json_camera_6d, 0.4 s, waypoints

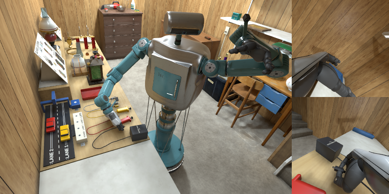R -155 202 1128, 28 69 67, 46 52 -72, 2, tips 18 35 106, 18 57 108, 6 45 62. L 331 -120 561, -71 43 -56, -70 -56 45, 96, tips 15 12 123, 21 -106 124, 4 -106 125. Base. Camera 871, 7 -80 -59
{"right": {"position": [-0.155, 0.202, 1.128], "rotation": [0.845, -0.508, 0.167, 0.456, 0.522, -0.720], "gripper": 0.002, "thumb": [0.018, 0.035, 0.106], "index": [0.018, 0.057, 0.108], "middle": [0.006, 0.045, 0.062]}, "left": {"position": [0.331, -0.120, 0.561], "rotation": [0.118, -0.704, -0.701, -0.696, -0.562, 0.447], "gripper": 0.096, "thumb": [0.015, 0.012, 0.123], "index": [0.021, -0.106, 0.124], "middle": [0.004, -0.106, 0.125]}, "base": [0.000, 0.000, 0.000]}

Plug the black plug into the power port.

{"right": {"position": [-0.225, 0.195, 1.088], "rotation": [0.833, -0.287, 0.473, 0.553, 0.458, -0.696], "gripper": 0.000, "thumb": [0.019, 0.042, 0.102], "index": [0.019, 0.048, 0.104], "middle": [0.006, 0.046, 0.062]}, "left": {"position": [0.331, -0.120, 0.561], "rotation": [0.118, -0.703, -0.701, -0.696, -0.562, 0.447], "gripper": 0.096, "thumb": [0.015, 0.012, 0.123], "index": [0.021, -0.106, 0.124], "middle": [0.004, -0.106, 0.125]}, "base": [0.000, 0.000, 0.000]}
